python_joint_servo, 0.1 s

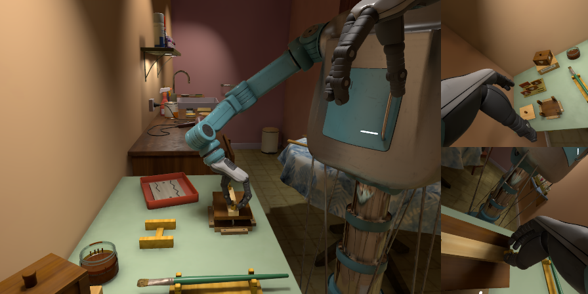R joints 45 37 -67 78 94 -80 -101, 363 -186 890, -1 0 -100, -64 77 1, 19, tips 15 30 124, 23 64 125, 6 64 125. L joints 68 51 -39 124 60 -106 53, 445 247 1254, 0 0 -100, -100 0 0, 96, tips 15 12 123, 21 -106 124, 4 -106 125. Torso joints 452. Base. Camera 766 469 1279, -46 -85 -28, -88 47 1
right.servo_j([0.786, 0.640, -1.161, 1.354, 1.632, -1.392, -1.759])
right.gripper.move(0.019)
right.move_thumb(0.015, 0.030, 0.124)
right.move_index(0.023, 0.064, 0.125)
right.move_middle(0.006, 0.064, 0.125)
left.servo_j([1.187, 0.887, -0.678, 2.172, 1.043, -1.846, 0.919])
left.gripper.move(0.096)
left.move_thumb(0.015, 0.012, 0.123)
left.move_index(0.021, -0.106, 0.124)
left.move_middle(0.004, -0.106, 0.125)
torso.move(0.452)
base.move(0.000, 0.000, 0.000)

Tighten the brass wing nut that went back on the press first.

right.servo_j([0.736, 0.686, -1.125, 1.413, 1.628, -1.294, -1.628])
right.move_thumb(0.015, 0.029, 0.125)
left.servo_j([1.187, 0.887, -0.678, 2.173, 1.044, -1.847, 0.920])
